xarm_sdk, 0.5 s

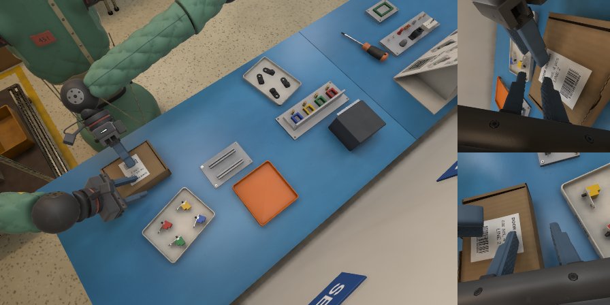R 822 -55 971, 0 71 -70, 100 0 -1, 45. L 760 -32 1003, 83 0 -56, -56 0 -83, 22. Base. Camera 1102 27 1692, -27 24 -93, 61 79 3
right.set_servo_cartesian([822.0, -55.3, 970.9, -179.5, -45.5, 89.5])
right.set_gripper_position(345)
left.set_servo_cartesian([759.9, -32.3, 1002.6, -124.0, 0.2, -89.9])
left.set_gripper_position(172)
base.move(0.0, 0.0, 0.0)

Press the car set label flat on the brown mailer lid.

right.set_servo_cartesian([822.3, -55.4, 967.5, -179.9, -45.1, 89.8])
right.set_gripper_position(344)
left.set_servo_cartesian([800.7, -27.5, 980.9, -129.7, -0.1, -89.9])
base.move(0.1, 0.0, 0.0)
